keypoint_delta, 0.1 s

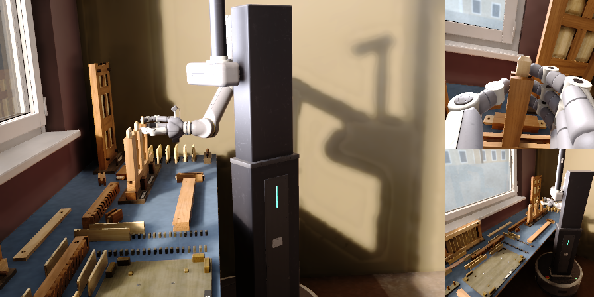R -358 308 1943, -100 -3 3, 4 -11 99, 27, tips 0 -26 175, 30 22 178, 0 25 179, -30 22 178. Base. Camera 529, -1 21 98, 100 4 0

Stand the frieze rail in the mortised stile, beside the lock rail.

R501517499501505515500509485t500524490i500487495m500483495r500487496 B500500500
